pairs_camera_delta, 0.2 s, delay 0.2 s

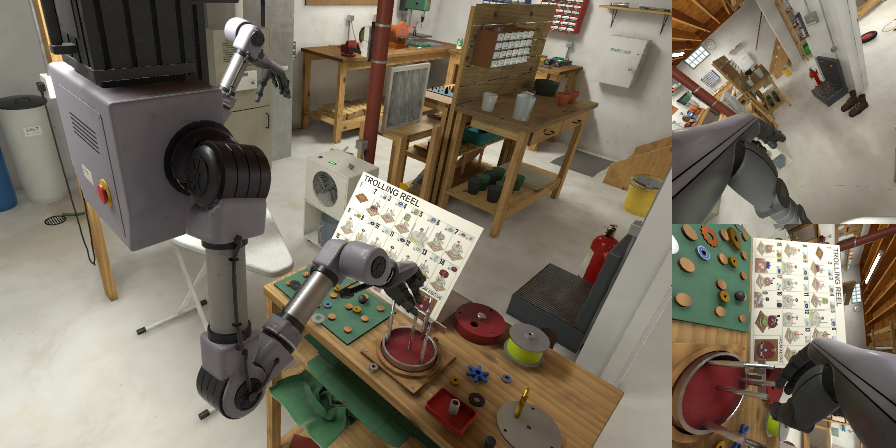R 175 184 996, 58 77 28, 19 -45 87, 18, tips 15 30 124, 22 63 125, 5 64 125, -11 40 66, -27 38 59. L -208 -419 1445, -7 86 51, -73 30 -62, 96, tips 15 12 123, 26 -105 124, 5 -106 125, -16 -106 122, -40 -102 103. Base. Camera 805, 7 -86 -51

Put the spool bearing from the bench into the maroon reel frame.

R: position x=+0 y=-2 z=-1 rotation rx=-0.1 ry=+0.0 rz=+0.1 grip=+7 thumb thumb_x=+0 thumb_y=-11 thumb_z=+2 index index_x=+1 index_y=+14 index_z=+3 middle middle_x=+0 middle_y=-10 middle_z=-8 ring ring_x=+0 ring_y=+0 ring_z=+0 little little_x=+0 little_y=+0 little_z=+0 | L: position x=+0 y=+0 z=+0 thumb thumb_x=+0 thumb_y=+0 thumb_z=+0 | base forward=+0 left=+0 turn_left=+0.0
